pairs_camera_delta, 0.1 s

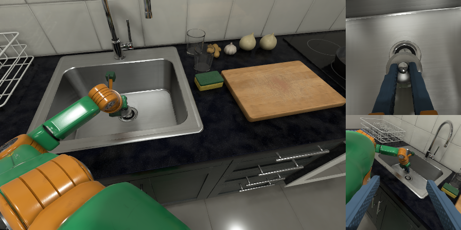R 163 81 115, -72 -30 62, 61 -71 36, 80. L -202 -27 652, -10 8 99, 99 -13 11, 19. Camera 1340, 0 -62 -78

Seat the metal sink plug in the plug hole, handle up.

R: position x=+0 y=+0 z=+0 | L: position x=-3 y=-8 z=+33 rotation rx=+0.1 ry=+0.0 rz=+0.0 grip=-19
